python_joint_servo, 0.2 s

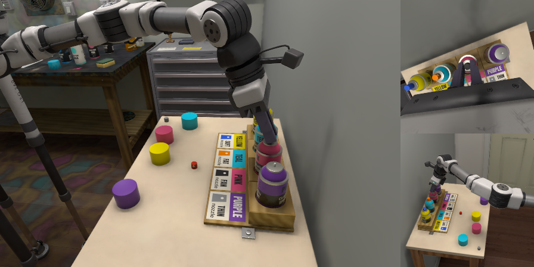R joints -3 101 96 57 91 72 -35, 917 -317 985, 37 -14 -92, -35 -94 0, 14. Torso joints 628. Camera 766 -722 1248, 3 85 -52, 100 -6 -6
arm.servo_j([-0.049, 1.759, 1.674, 0.991, 1.584, 1.248, -0.614])
arm.gripper.move(0.014)
torso.move(0.628)

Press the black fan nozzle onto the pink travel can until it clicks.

arm.servo_j([-0.030, 1.725, 1.690, 0.954, 1.577, 1.250, -0.589])
arm.gripper.move(0.000)
torso.move(0.626)
